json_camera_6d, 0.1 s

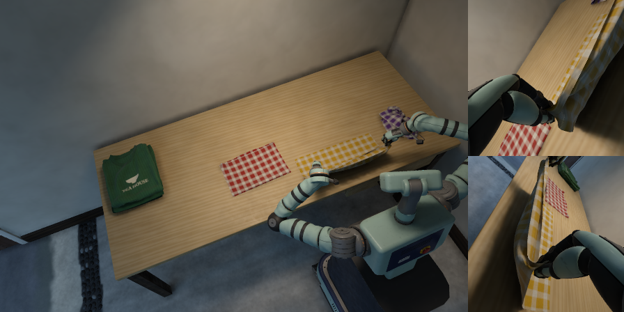R 753 -61 1639, 9 47 88, -99 -1 11, 0, tips 13 36 105, 19 41 105, 4 39 105. L 388 82 1578, 9 45 89, -4 89 -45, 0, tips 7 -37 104, 18 -38 104, 2 -42 107. Base. Camera 2394, -9 -50 -86
{"right": {"position": [0.753, -0.061, 1.639], "rotation": [-0.063, 0.882, -0.467, -0.994, -0.013, 0.111], "gripper": 0.000, "thumb": [0.013, 0.036, 0.105], "index": [0.019, 0.041, 0.105], "middle": [0.004, 0.039, 0.105]}, "left": {"position": [0.388, 0.082, 1.578], "rotation": [0.995, -0.005, -0.102, -0.042, 0.892, -0.450], "gripper": 0.000, "thumb": [0.007, -0.037, 0.104], "index": [0.018, -0.038, 0.104], "middle": [0.002, -0.042, 0.107]}, "base": [0.000, 0.000, 0.000]}

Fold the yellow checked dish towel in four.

{"right": {"position": [0.758, -0.047, 1.644], "rotation": [-0.063, 0.881, -0.469, -0.993, -0.010, 0.115], "gripper": 0.000, "thumb": [0.017, 0.070, 0.087], "index": [0.014, 0.019, 0.093], "middle": [0.005, 0.028, 0.099]}, "left": {"position": [0.391, 0.095, 1.582], "rotation": [0.995, -0.005, -0.104, -0.043, 0.891, -0.453], "gripper": 0.000, "thumb": [0.017, -0.068, 0.087], "index": [0.014, -0.019, 0.093], "middle": [0.004, -0.027, 0.098]}, "base": [0.000, 0.000, 0.000]}
